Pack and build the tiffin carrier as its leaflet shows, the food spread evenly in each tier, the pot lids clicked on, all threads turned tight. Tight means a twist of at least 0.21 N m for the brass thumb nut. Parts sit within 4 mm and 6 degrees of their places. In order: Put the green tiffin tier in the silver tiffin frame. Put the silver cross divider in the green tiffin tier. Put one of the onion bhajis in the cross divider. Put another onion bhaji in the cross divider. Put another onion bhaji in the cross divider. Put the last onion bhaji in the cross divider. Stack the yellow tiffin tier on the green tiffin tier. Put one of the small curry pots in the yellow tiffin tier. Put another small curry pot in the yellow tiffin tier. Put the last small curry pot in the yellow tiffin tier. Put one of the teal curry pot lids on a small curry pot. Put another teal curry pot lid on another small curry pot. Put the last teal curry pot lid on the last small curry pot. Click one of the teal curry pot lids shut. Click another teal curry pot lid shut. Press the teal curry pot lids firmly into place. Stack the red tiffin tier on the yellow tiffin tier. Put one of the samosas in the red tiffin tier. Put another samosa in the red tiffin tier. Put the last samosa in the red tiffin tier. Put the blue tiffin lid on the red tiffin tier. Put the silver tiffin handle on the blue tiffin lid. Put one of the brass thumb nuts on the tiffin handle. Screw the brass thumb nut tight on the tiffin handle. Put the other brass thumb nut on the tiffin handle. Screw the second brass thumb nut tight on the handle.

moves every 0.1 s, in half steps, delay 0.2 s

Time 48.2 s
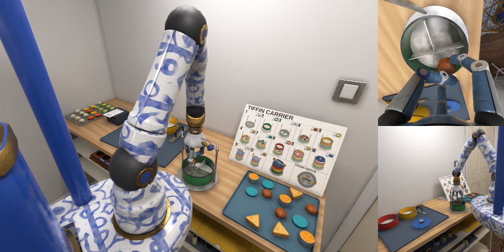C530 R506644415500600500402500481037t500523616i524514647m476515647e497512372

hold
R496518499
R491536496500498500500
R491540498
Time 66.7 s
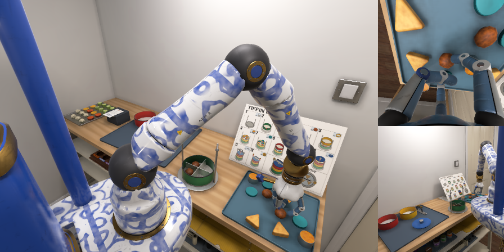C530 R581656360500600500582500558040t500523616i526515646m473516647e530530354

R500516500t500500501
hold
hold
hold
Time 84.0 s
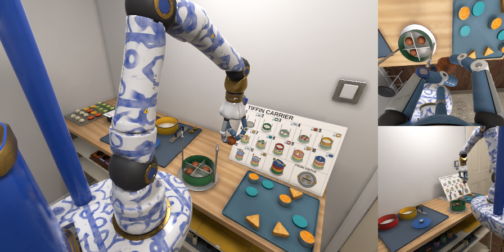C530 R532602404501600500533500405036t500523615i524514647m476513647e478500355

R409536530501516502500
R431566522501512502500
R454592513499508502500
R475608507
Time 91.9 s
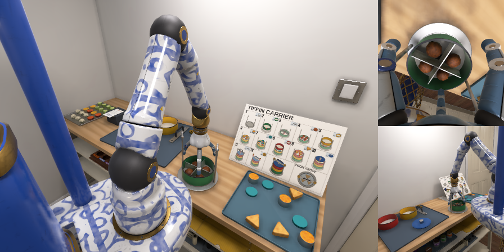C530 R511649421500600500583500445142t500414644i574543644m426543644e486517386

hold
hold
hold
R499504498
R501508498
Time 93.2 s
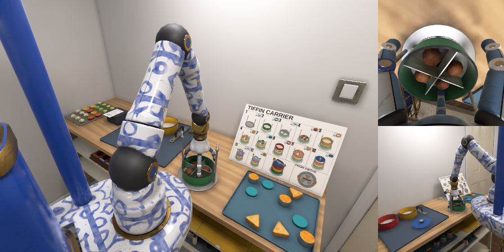C530 R511655422500600500583500445142t500414644i574543644m425544644e488520390

hold
R499486498m502498501
R499466496
R499446496m501499500
R499434498m500501500
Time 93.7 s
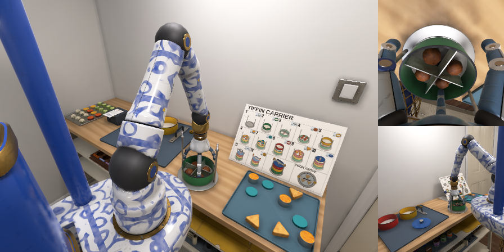C530 R511653421500600500583500445142t500414644i574543644m426543644e487519389

R498436501501500502500
R500448500
R500468500
R500488500
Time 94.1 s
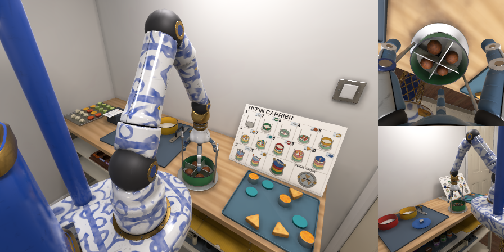C530 R511639421500600501583500445142t500414645i574543644m426543644e483511379

hold
hold
R501512498
R501526498
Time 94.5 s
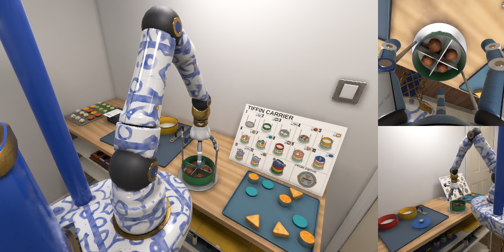C530 R511637421500600500583500445142t500414645i574543644m426543645e482511379

R501532498
R501528498
R501516498
hold
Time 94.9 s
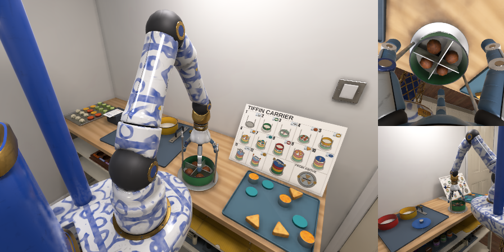C530 R511643421500600500583500445142t500414645i574543644m426543645e484513382

hold
hold
R501516502499500498500
R499534502
R498540501
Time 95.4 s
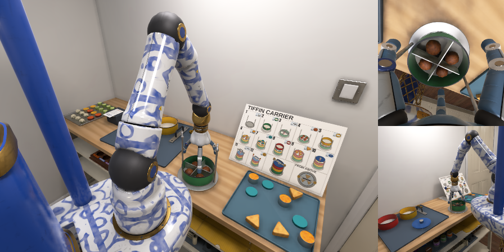C530 R511644421500600500583500445142t500414645i574543644m426543645e485514383

R500534500
R499520498
R500506500
hold
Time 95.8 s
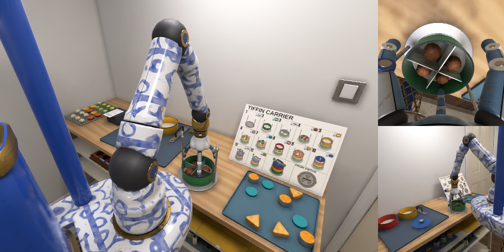C530 R511651421500600500583500445142t500414645i574543644m426543645e486518387

hold
R500502500
R500506500
R500510500
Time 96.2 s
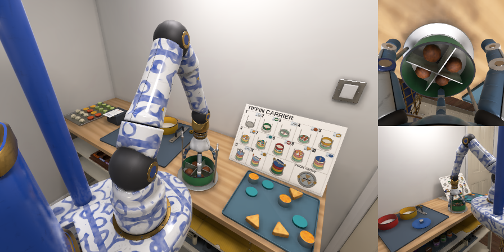C530 R511652421500600500583500445142t500414645i574543644m426543645e487518388

R502510501
R503508503
R501506504
R501504504
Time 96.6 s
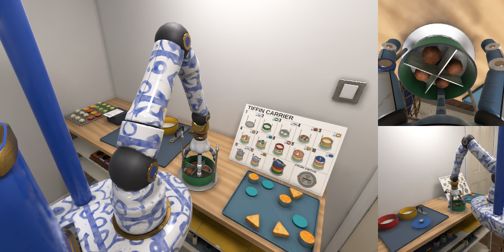C530 R511654421500600500583500445142t500414645i574543644m426543645e488520389

hold
Rm500499500
hold
Rm501499500
R499490498
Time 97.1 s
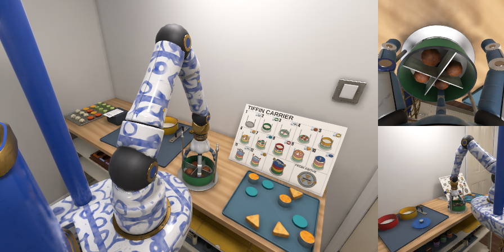C530 R512655422500600500583500445142t500414645i574543644m425544644e488520390

R499470498
R499450498
R498434499
R498436499
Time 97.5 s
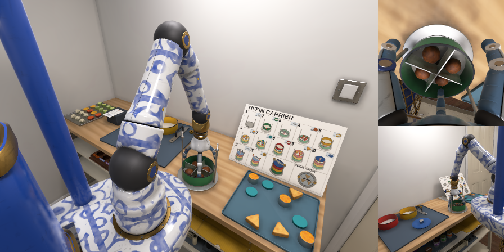C530 R512649421501600500583500445142t500414644i574543644m426543644e486517386

R499446498499502502500
R500464500
hold
hold
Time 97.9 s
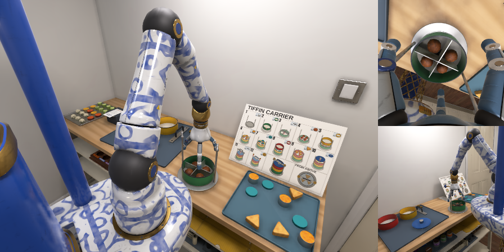C530 R511638421500600500583500444142t500414644i574543644m426543644e482511379

R500500500
hold
R500486500t500496498i504502498m496502498
R500466500
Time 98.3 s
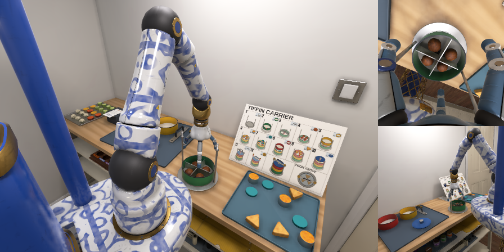C530 R511637421500600500583500444142t500414644i574543644m426543644e482511379

R500442500
R500422500
R500412500
R500408500
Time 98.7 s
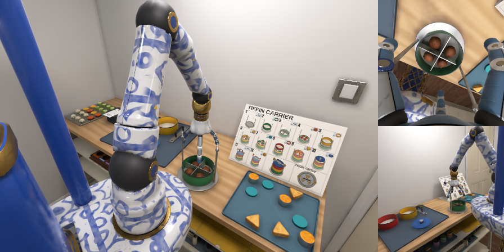C530 R511626421500600500583500444142t500410643i578544642m422544642e479506372

R500412500
R500424500
R500446500
R500474500
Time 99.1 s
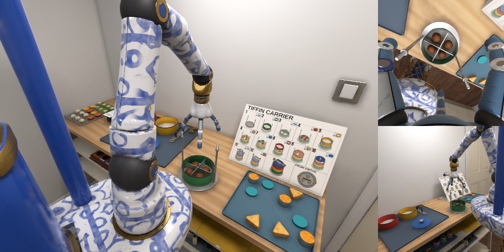C530 R511608421500600500583500444142t500410643i578544642m422545642e475502362

hold
hold
hold
B500501500
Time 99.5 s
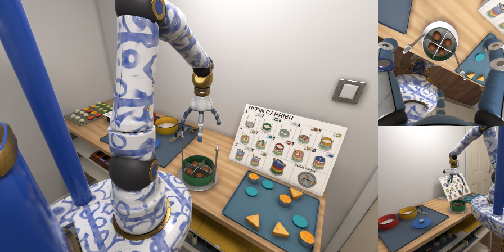C530 R511605421500600500583500444142t500410643i578544642m422545642e475501360

B498506500
B496513500
B494520500
B493525500
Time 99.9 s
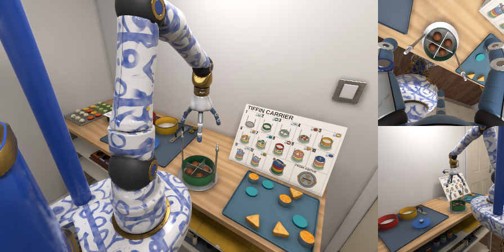C530 R509605422500600500583500444142t500410643i578544642m422545642e472501362

B491531500
B489536501
B488540501
B488542501
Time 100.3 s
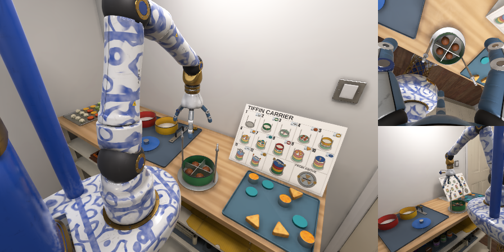C530 R501605429500600500583500444142t500410643i578544642m422545642e465501367

B488542500
B487543500
B488542500
B488540500
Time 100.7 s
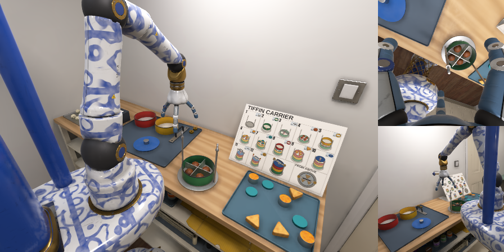C530 R485605439500600500583500444142t500410643i578544642m422545642e450501377

B489536501
B491532501
B492527500
B494520500
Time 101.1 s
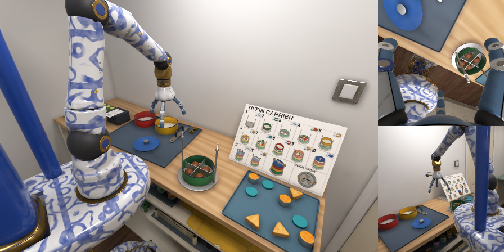C530 R471605449500600500583500444142t500410643i578544642m422545642e436501387

B496514500
hold
hold
hold
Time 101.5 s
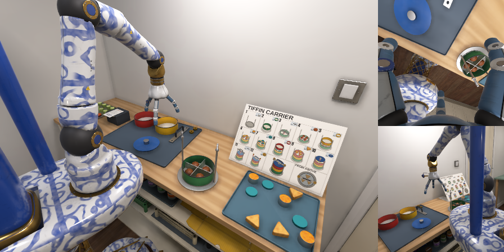C530 R464605454500600500583500444142t500410643i578544642m422545642e428501393

hold
hold
R500500500
hold
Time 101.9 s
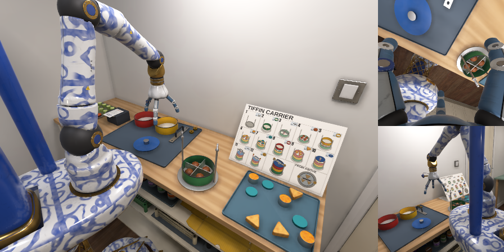C530 R464605453500600500583500444142t500410643i578544642m422545642e428501393

hold
R498488523500498500500
R497478549500494500500
R498484580500490500500
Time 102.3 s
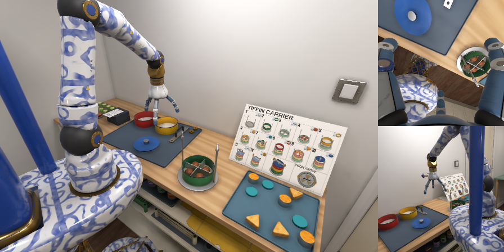C530 R464604455500600500583500445142t500410643i578544642m422545642e428502393

R497496599500488500500
R495508607500486500500
R495514607502486499500
R495524605502488499500
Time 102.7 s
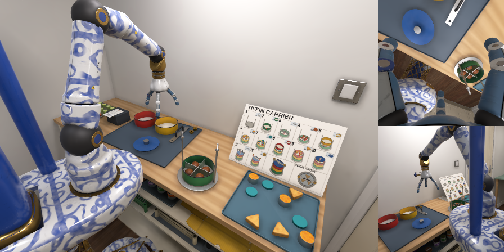C530 R464603474500600499588500452142t500410643i578544642m422545642e430507407

R496534603502488499500
R496544601502488499500
R496550595504488499500
R495560591504488499500
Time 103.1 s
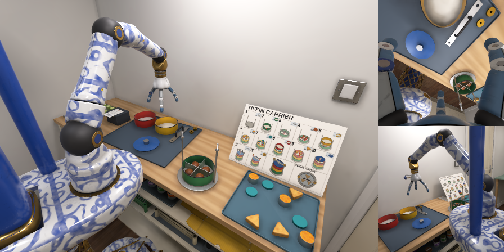C530 R463608493500600498591500459142t500410643i578544642m422545642e433517420

R495570585504488499500
R497580576502490499500
R499586563502492499500
R499592548
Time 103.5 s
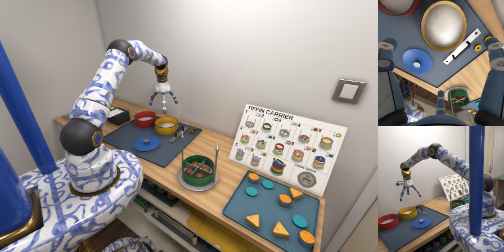C530 R462623513500600499594500467142t500410643i578545642m422545642e436539439

R499588534504496499500
R499574519
R501554510
R501528504
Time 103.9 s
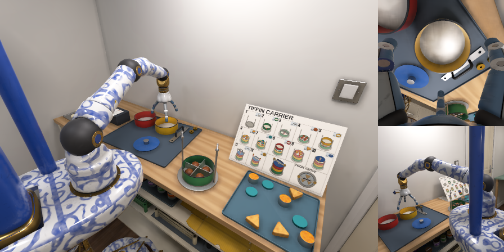C530 R462639520500600499595500470142t500410643i578545642m422545642e437552446

hold
hold
hold
R504520499
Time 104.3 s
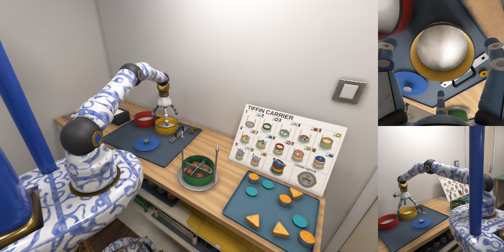C530 R462645521500600500595500470142t500410643i578545642m422545642e438557447

R508538498
R506544498
R501538498
R500522500
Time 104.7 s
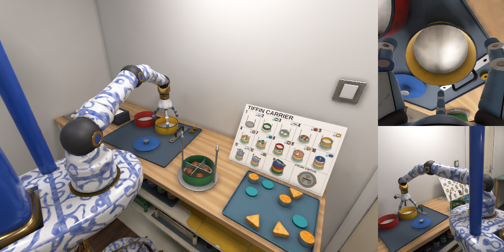C530 R463650521500600500595500470142t500410643i578545642m422545642e438559448

hold
R500500500
hold
Rt500507504i497499502m503499502
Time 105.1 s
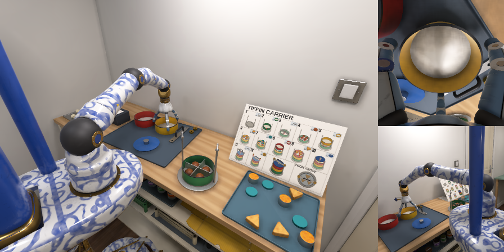C530 R463654521500600500595500470142t500410643i578545642m422545642e439562448

Rt500509504i495498503m505498503
Rm505497503
Rt500503501i495497503m505497503
Rt500496498i496497502m504497502
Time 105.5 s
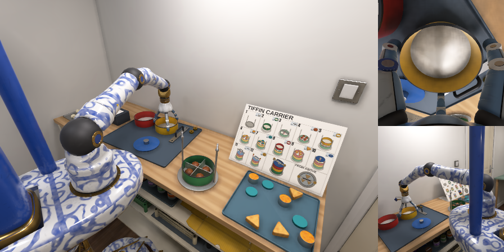C530 R463654520500600500595500470142t500418646i574543645m426543645e438561448

Rt500495498i496497502m499500500
Rt500500499m504498502
Rt500509503i488493505m513493505
Rt500517505i478488506m523487507
Rt500517505i475487506m525486506
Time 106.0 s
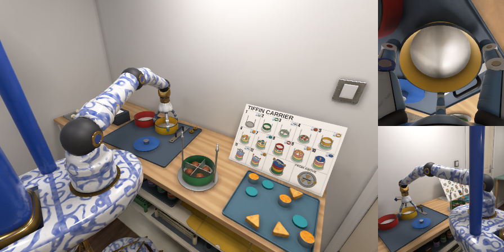C530 R463654520500600500595500470142t500416645i571541646m427542646e438561448

hold
Ri477488506
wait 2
R501470496
R504440491
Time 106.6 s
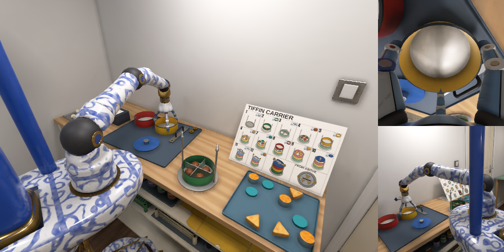C530 R463654521500600500595500470142t500419646i569539647m430540646e438561448

R510410478500498500500
R515398466
R522396454498496501500
R527402442498496501500
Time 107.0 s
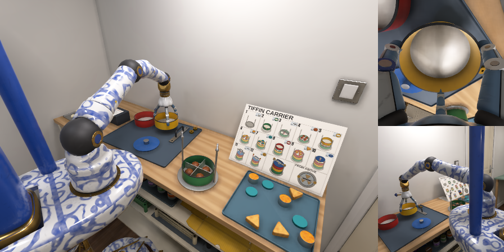C530 R465638517500600501596500471142t500419646i569539647m430540646e438548444

R532410430498496501500
R534416422500496500500
R537424417498494501500
R540430414498494501500
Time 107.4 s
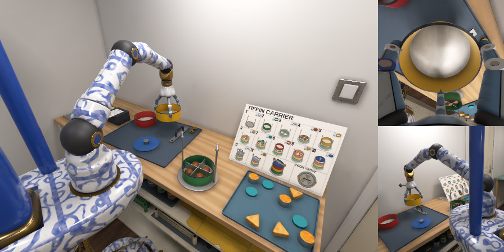C530 R471619503500600501597500474142t500419646i569539647m430540646e439530432

R543440411498494501500
R543446404498494501500
R545452402498494501500
R544456400498494501500
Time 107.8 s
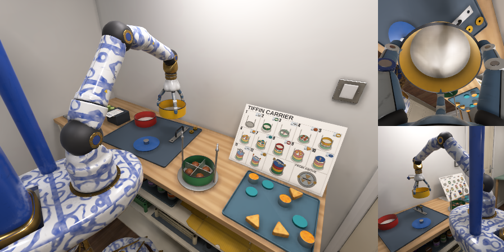C530 R479607484500600501598500479142t500419646i569539647m430540646e440516417

R548462397498494501500
R548468397498494501500
R548474397498494501500
R548476397498494501500
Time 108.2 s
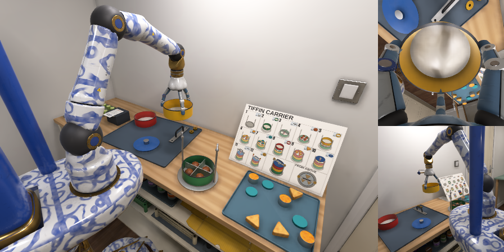C530 R487600466500600501598500482142t500419646i569539647m430540646e440509406

R549482395498494501500
R549486395498494501500
R548490397498494501500
R548494397500494500500
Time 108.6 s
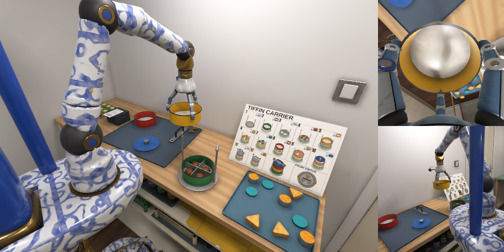C530 R498595442500600501599500488142t500419646i569539647m430540646e439503392

R546502399500494500500
R544512406498494501500
R534518428498496499500
R520522455498498499500
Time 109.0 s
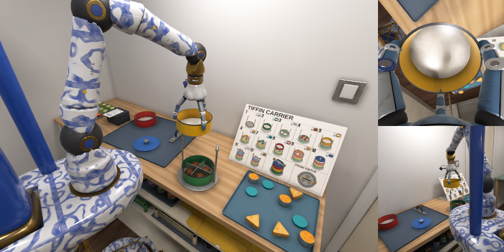C530 R507596421500600501600500493142t500419646i569539647m430540646e440502385

R509514479
R502504493
hold
hold
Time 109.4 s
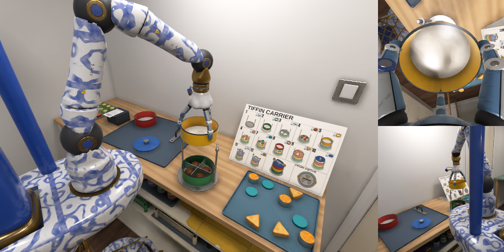C530 R510599414500600500600500494142t500419646i569539647m430540646e442502385

R500528500
R499562498
R499592498
R499606498
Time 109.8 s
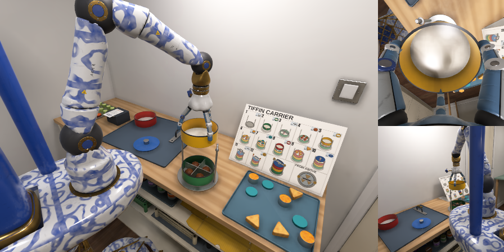C530 R510605414500600500600500494142t500419646i569539647m430540646e444503386

R499610498
R499602498
R499582498
R499558498
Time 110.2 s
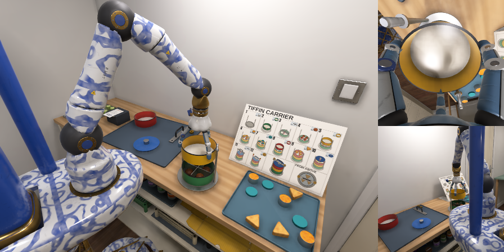C530 R510625414500600500600500494142t500419646i569539647m430540646e451507392

R499530498
hold
hold
hold
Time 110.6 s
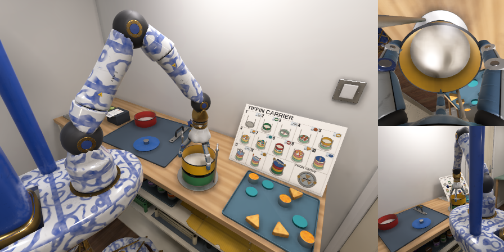C530 R510636414500600500600500494142t500419646i569539647m430540646e458512396

R498504501
R499510502
R499512502
R501510502
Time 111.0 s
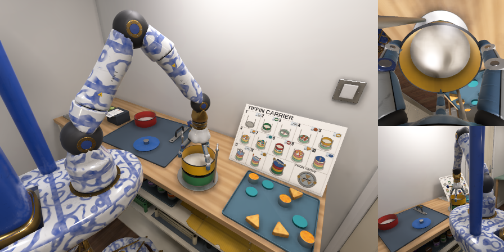C530 R510637414500600500600500494142t500419646i569539647m430540646e459513396

R500508500t500515504i478488505m524487506
R500506500
hold
hold
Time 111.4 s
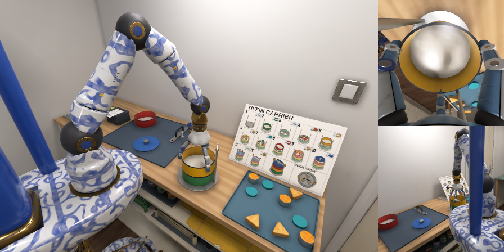C530 R510639414500600500600500494142t500419646i569539647m430540646e460514397

hold
R500500500t500507502i489494504m512494504
Rt500501500i500500501m500500501
Rt500499500i501501500m499500500
Rt500499500i501501500m499501500
Rt500498500m499500500
Rt500498499i501501499m499501499
Rt500496498i503502498m497502498
